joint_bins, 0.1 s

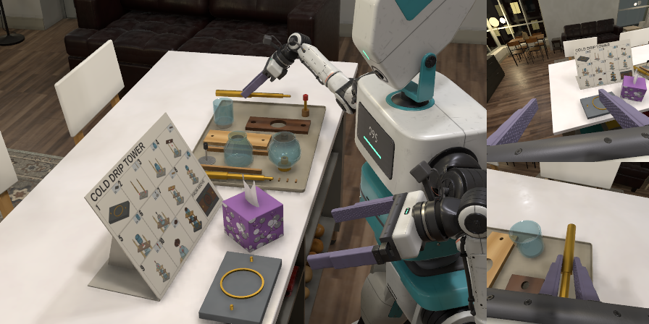R joints -20 57 77 58 -115 77 -46, 254 -860 84, 66 -27 -71, -40 -92 -2, 22. L joints 13 52 55 135 -76 99 4, 356 318 349, 74 -52 -42, -58 -82 0, 128. Torso joints 392. Base. Camera 662 1185 1055, -16 -84 -52, -98 21 -4

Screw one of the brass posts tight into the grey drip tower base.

129 131 124 138 125 130 149 1 128 128 128 128 128 128 128 255 128 128 128 128
